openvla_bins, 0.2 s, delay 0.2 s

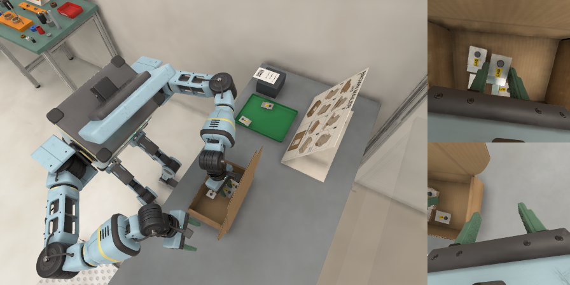R -66 321 884, 54 48 69, -13 86 -49, 70. L 50 189 1036, 27 61 74, -59 71 -37, 36. Base. Camera 1864, -7 -51 -86

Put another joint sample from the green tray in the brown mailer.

128 128 128 128 128 128 162 128 131 132 128 128 129 117 128 128 128
